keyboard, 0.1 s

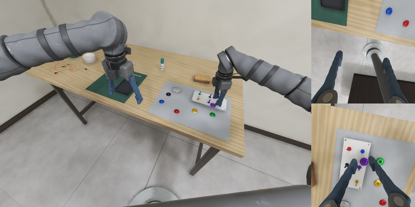R 349 502 472, 18 98 -1, -7 0 -100, 36. L -129 373 376, 0 100 0, 92 0 -39, 124. Camera 562, 0 75 66, 100 0 0

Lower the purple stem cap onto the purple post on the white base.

R> f6 x5
